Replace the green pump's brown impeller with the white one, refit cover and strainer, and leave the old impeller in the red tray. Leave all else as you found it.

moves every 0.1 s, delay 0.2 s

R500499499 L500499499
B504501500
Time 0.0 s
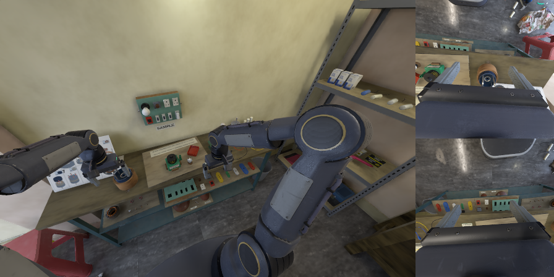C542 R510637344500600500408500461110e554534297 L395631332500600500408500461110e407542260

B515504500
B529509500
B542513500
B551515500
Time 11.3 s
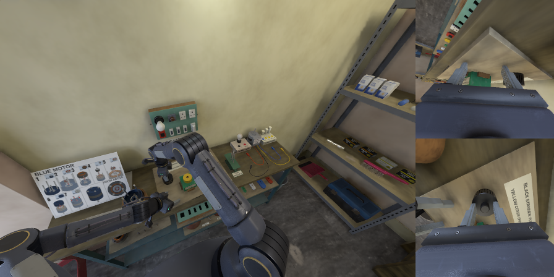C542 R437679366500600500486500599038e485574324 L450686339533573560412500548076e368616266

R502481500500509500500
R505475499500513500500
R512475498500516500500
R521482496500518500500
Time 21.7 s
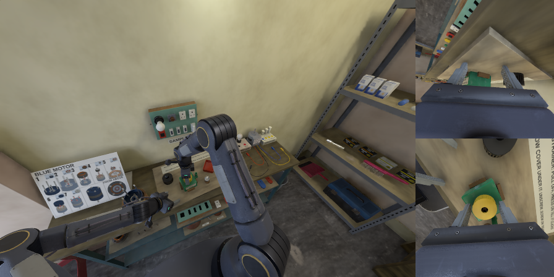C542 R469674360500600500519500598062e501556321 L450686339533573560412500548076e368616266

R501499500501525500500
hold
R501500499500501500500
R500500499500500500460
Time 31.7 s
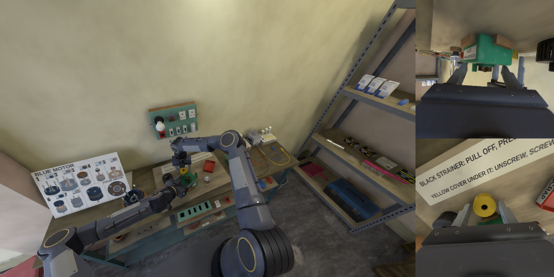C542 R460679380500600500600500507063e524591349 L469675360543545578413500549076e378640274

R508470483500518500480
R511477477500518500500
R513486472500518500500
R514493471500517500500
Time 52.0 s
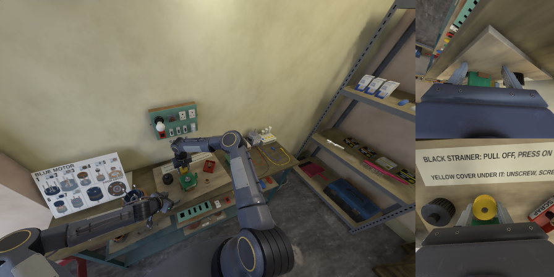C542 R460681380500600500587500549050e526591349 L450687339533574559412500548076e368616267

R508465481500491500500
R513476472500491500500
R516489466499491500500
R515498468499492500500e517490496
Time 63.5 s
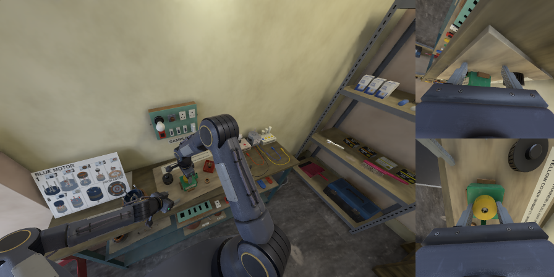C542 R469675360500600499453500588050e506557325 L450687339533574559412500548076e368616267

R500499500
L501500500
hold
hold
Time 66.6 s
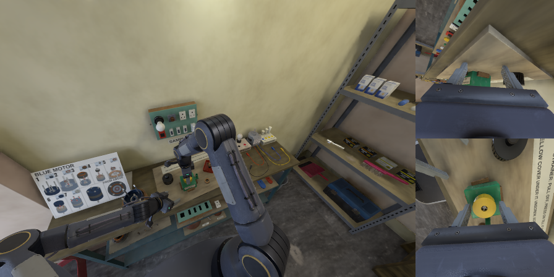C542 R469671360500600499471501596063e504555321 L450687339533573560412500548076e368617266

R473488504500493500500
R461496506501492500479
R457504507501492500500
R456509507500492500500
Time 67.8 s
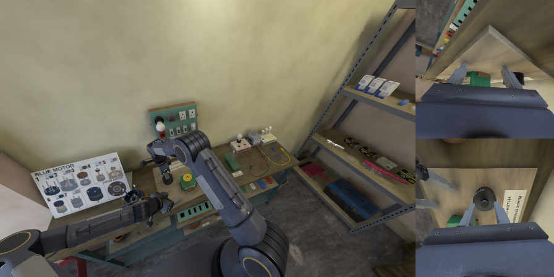C542 R437673365500600500449500586042e487571323 L450687339533573560412500548076e368617266

R502505500
R502511500
R502513500
R501511499
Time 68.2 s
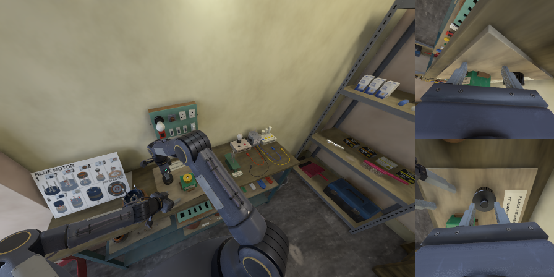C542 R437676366500600500449500586042e487572323 L450687339533573560412500548076e368617266

R501506499500500500500
hold
hold
R500499500500500500460
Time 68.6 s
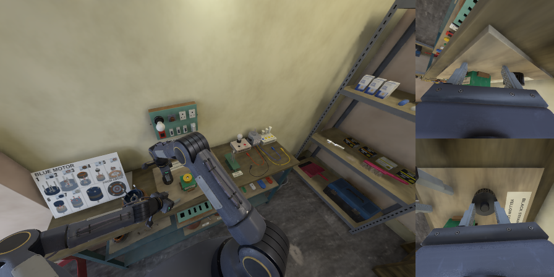C542 R437678366500600500449500586042e486574324 L450687339533573560412500548076e368617266

R500499500500500500460
R501500499500500500460
hold
hold
R501499500500500500473
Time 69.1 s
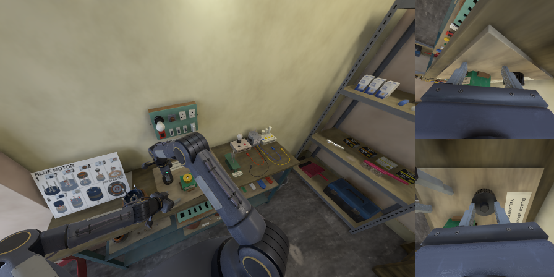C542 R437679365500600500449500586035e486574324 L450687339533573560412500548076e368617266

hold
hold
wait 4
R501492499
R503485497500499500500
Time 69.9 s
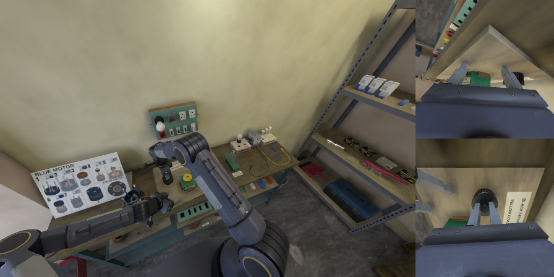C542 R437679366500600500449500586018e486574324 L450687339533573560412500548076e368617266

R508477492500496500500
R513472488500494500500
R517465484500492500500
R521462482500490500500e526466490
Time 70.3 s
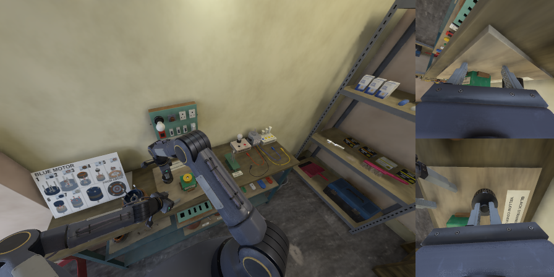C542 R439672363500600500446500584018e490566321 L450687339533573560412500548076e368617266

R527467486500490500500
R534476493499490500500
R541488501499491500500
R545496506500491500500
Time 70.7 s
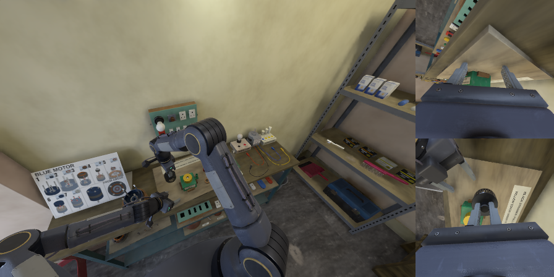C542 R451657357500600500433500574018e502553318 L450687339533573560412500548076e368617266

R540502507500492500500
R532504505500493500500
R519508502500495499500
R506510501500497499500
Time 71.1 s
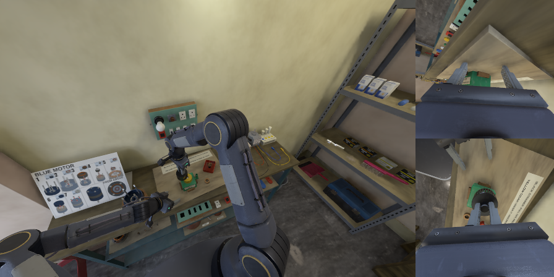C542 R468657360499600500424500566018e513549319 L450687339533573560412500548076e368617266

R501508500
hold
hold
hold
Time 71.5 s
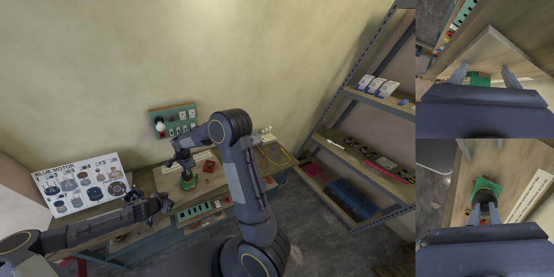C542 R469660360500600500423500563018e513550320 L450687339533573560412500548076e368617266

R501506499
R501514499
R501517499
R500515499
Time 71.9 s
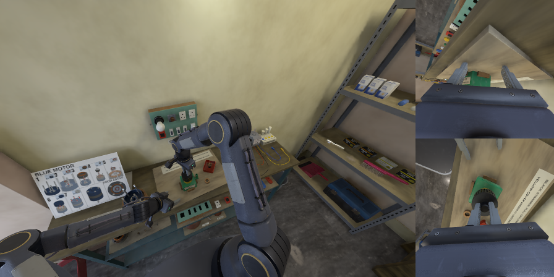C542 R469663360500600500423500564018e512551321 L450687339533573560412500548076e368617266

R501511500
R501508500
R501505500
hold
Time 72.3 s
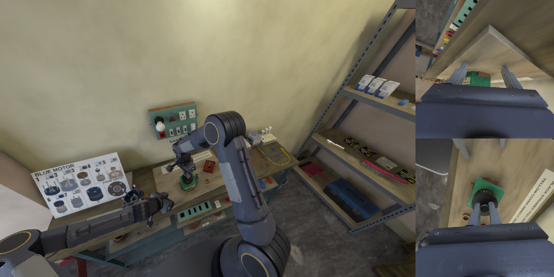C542 R469667360500600500423500564018e510553323 L450687339533573560412500548076e368617266

hold
R501502500
R501499500
R501498500
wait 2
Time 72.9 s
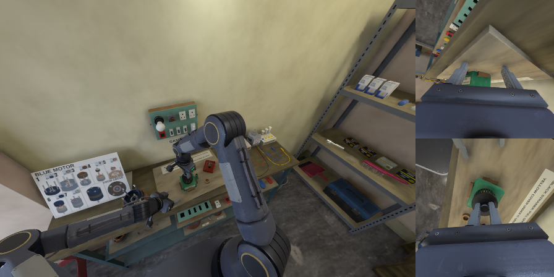C542 R469667360500600500423500564018e510553323 L450687339533573560412500548076e368617266

R501498499500500500532
hold
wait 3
R500500500
hold
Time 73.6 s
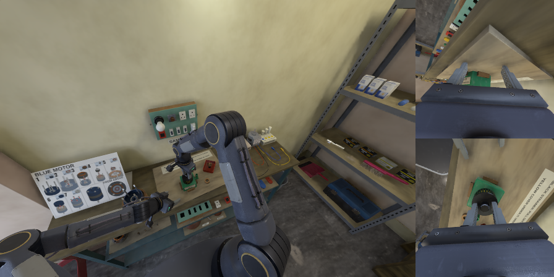C542 R469667360500600500423500564050e510553322 L450687339533573560412500548076e368617266

hold
R501495499 L500497499
R501487499 L499492498498500501500
R503477498 L498485495
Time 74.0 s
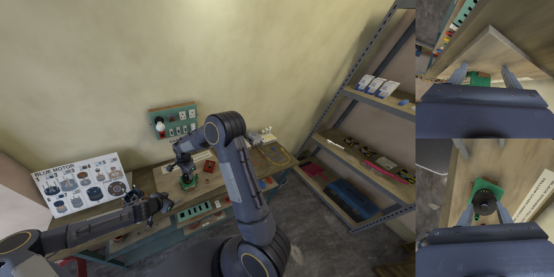C542 R469667360500600500423500564050e510553322 L450687339533573560412500548076e368617266

R508468497 L497479491499501501500
R516466494 L494474488
R527471490 L494470487
R534477488 L495474488
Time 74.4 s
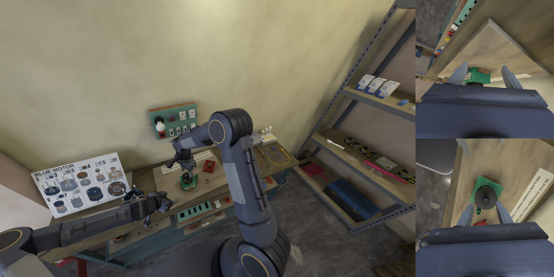C542 R471656359500600500423500563050e517546317 L449680336533574558413500549076e367606264

R535481488 L497482492
R529486490 L498490496
R520491493 L500495498
R511494496
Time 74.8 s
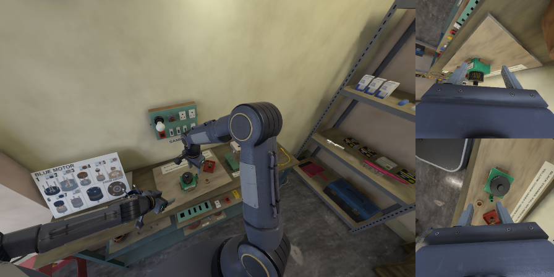C542 R485646355500600500423500564050e529539310 L446670333532574558413500549076e366596259

R505497498
hold
hold
R500500499
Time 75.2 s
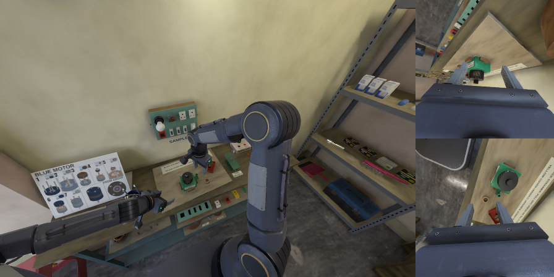C542 R489644353500600500423500563050e531538308 L446669332533574558413500549076e366596259

hold
hold
L500499500
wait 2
L500499499
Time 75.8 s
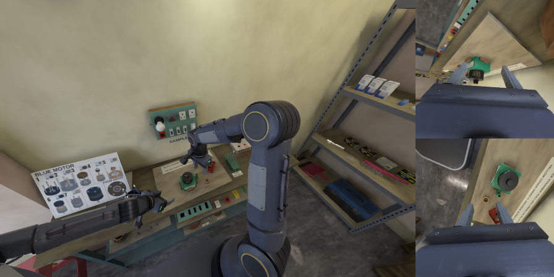C542 R489645353500600500423500564050e531538308 L446669333533574558413500549076e366596259

hold
hold
hold
hold
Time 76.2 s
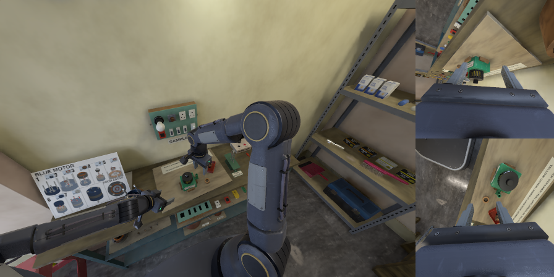C542 R489645353500600500423500563050e531538308 L446669332533574558413500549076e366595259

hold
hold
hold
hold
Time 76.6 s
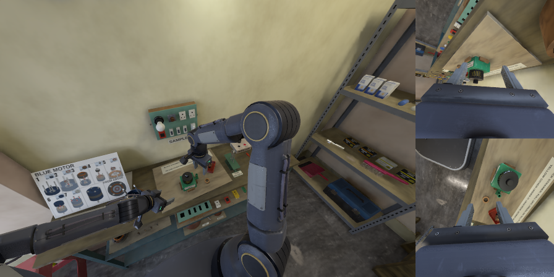C542 R489645353500600500423500564050e531538308 L446669332533574558413500549076e366595259

done
